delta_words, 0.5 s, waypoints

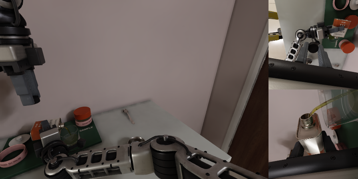R -338 322 380, -68 -2 74, -6 100 -2, 44. L -251 132 271, 0 100 0, -29 0 96, 26. Base. Camera 426, 0 38 92, 100 0 0

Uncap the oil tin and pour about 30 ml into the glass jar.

R down 1 tipaway 0 close 10 L right 0 close 26 B500500500
